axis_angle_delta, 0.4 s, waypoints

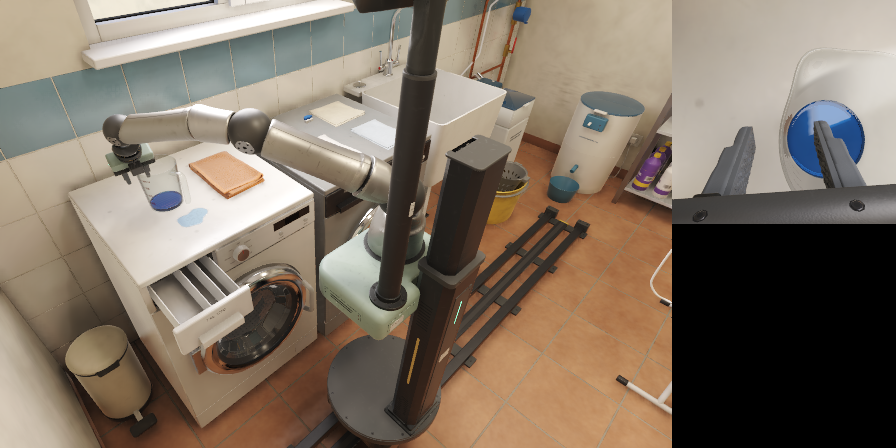R 701 396 973, 46 -12 -88, -13 -99 7, 45. Base. Camera -434 679 1652, 55 -53 -64, -69 -72 1

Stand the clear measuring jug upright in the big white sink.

position: -3.3 0.1 5.9; rotation: 0.53 0.18 0.83 1.3
